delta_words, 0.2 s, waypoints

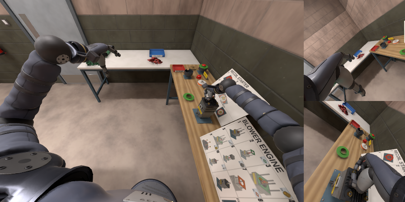R 396 524 528, 0 100 0, 14 0 99, 4, tips 18 33 106, 18 59 108, 6 45 69, -10 42 62, -21 41 56. L -189 229 460, 17 88 44, -32 47 -83, 96, tips 15 13 123, 24 -106 124, 6 -106 126, -10 -40 66, -22 -39 60. Base. Camera 1555, 0 72 69, 100 0 0

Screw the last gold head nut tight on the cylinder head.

R right 1 tipaway 0 close 1t492500500i507499500m500500500r500500499l500500500 L right 0t500500500i500500500m500500500r500500499l501500500 B500500500
